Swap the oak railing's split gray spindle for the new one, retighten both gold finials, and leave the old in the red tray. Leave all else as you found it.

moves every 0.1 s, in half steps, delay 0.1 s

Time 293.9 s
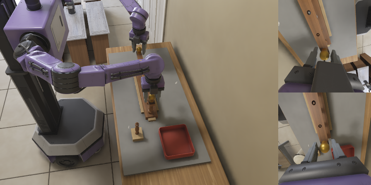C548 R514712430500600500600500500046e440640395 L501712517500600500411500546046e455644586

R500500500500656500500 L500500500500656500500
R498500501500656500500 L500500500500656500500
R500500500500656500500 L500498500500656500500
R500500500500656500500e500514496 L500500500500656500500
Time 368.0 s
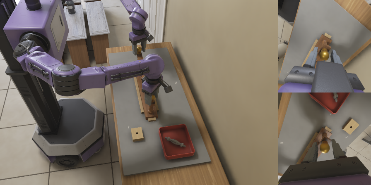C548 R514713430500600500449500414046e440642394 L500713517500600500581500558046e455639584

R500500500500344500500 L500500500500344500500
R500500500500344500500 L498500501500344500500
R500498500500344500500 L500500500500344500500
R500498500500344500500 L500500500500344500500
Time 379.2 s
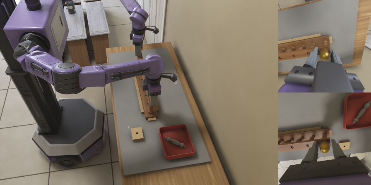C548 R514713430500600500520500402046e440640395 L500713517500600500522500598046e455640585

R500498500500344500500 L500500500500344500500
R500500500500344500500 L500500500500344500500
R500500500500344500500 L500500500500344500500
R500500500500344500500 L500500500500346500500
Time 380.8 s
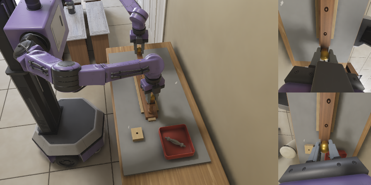C548 R514713430500600500595500532028e440639395 L500713517500600500400500509028e455643586

R500500500500654500500 L498498501500656500500
R500500500500656500500 L500498500500656500500
R500500500500656500500 L500498500500656500500
R500500500500656500500 L500498500500656500500
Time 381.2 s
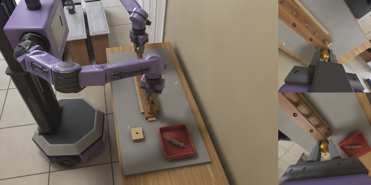C548 R514713430500600500588500452028e440639395 L500713516500600500440500580028e455641585

R498500501500656500500 L500498500500656500500
R498500501500656500500 L500498500500656500500
R498500501500656500500 L500498500500656500500
R498500501500656500500 L500498500500656500500
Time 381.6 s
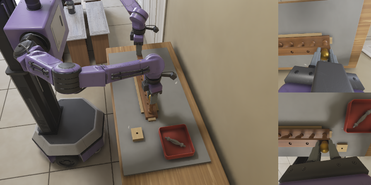C548 R514713430500600500523500403028e440640395 L500713516500600500519500598028e455640585

R498500501500656500500 L500498500500656500500
R498500501500658500500 L498498501500656500500
R498498501499656498500e497516492 L498498501499656498500
R498498501499656498500 L498498501499656498500
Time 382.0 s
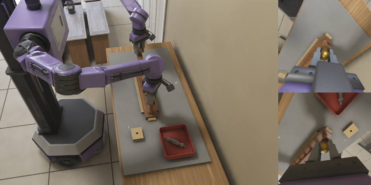C548 R514713430500600500443500418028e440641395 L501713516500600500585500552028e455639584

R499498503500656500500 L498498501500656500500
R501498502500656500500 L500498500500656500500
R501498502500656500500 L500498500500656500500
R501498502500656500500 L500498500500656500500
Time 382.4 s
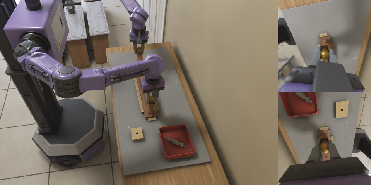C548 R514713430500600500401500487028e440644394 L500713517500600500596500472028e454638584

R499498503500650500500 L498498501499650498500
R500498500500612500500 L498498501499612498500
R500498500500568500500 L498498501500568500500
hold
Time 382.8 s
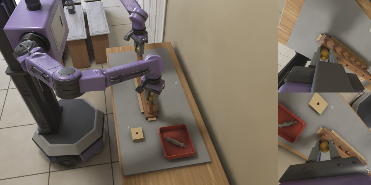C548 R514713430500600500417500555029e440645393 L500713516500600500553500415028e454637584

hold
hold
hold
R500500500500516500500 L498498501500516500500
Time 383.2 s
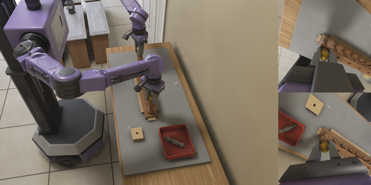C548 R514713430500600500421500561028e440645393 L500713517500600500547500412028e454637584

R500500500500528500500 L498498501500528500500
R500500500500534500500 L500498500500534500500
R500500500500532500500 L500498500500532500500
hold
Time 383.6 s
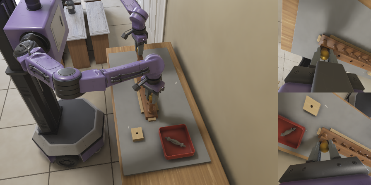C548 R514713430500600500428500570028e440645393 L500713517500600500537500407028e454637584

hold
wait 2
R499500498500504500500
hold
hold
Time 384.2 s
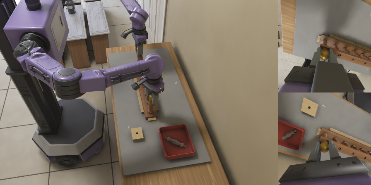C548 R514713430500600500433500574028e440645393 L500713517500600500531500405028e454636583

hold
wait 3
L498496501500460500518
L498496501500416500500
L500498500500378500500
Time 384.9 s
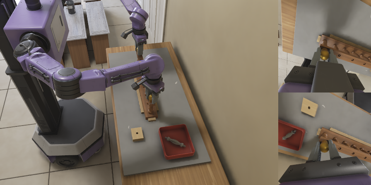C548 R514713430500600500433500575028e440645393 L500713517500600500538500407042e454636583

L500500500500362500500
L500500500500358500500
L500500500500356500500
L500500500500356500500
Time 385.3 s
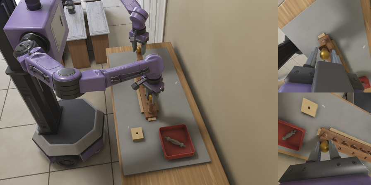C548 R514713430500600500433500575028e440645393 L500712517500600500590500456046e454637584

L500500500500356500500
L500500500500356500500
L499500498500356500500
L499500498500356500500
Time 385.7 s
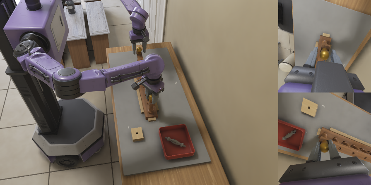C548 R514713430500600500433500575028e440645393 L500712517500600500595500531046e454638584

L499500498500356500500
L500500500500356500500
L498500501500356500500
L498500501500356500500
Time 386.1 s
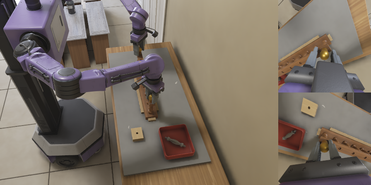C548 R514713430500600500434500575028e440645393 L501712517500600500547500588046e455639584

L498500501500364500500
L500498500500400500500
L500498500500440500460
L499500498500474500460
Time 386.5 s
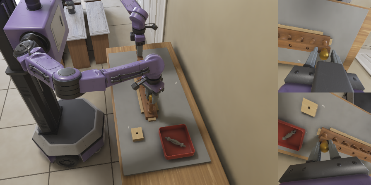C548 R514713430500600500434500575028e440645393 L500712517500600500482500598046e455640585

L499500498500498500460
L500500500502544499490
L500500500502590499490
L500500500502630499490
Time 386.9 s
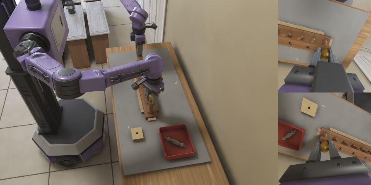C548 R514713430500600500434500575028e440645393 L500712517500600500479500598028e455640585

L500500500500648500500
L500500500500656500500
L500500500500658500500
L499500498500658500500
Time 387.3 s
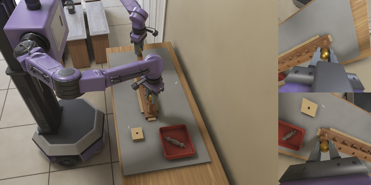C548 R514713430500600500434500575028e440645393 L500712517500600500557500582029e455639585

L499500498500660500500
L499500498500660500500
L499500498500660500500
L499498498500658500500
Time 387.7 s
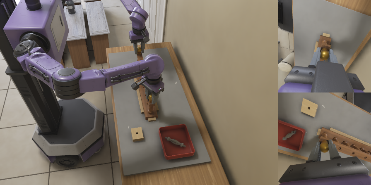C548 R514713430500600500434500575028e440645393 L500712517500600500599500512029e454638584

L498498501500658500500
L498498501502658499500
L500500500502652499500
L500500500500612500500
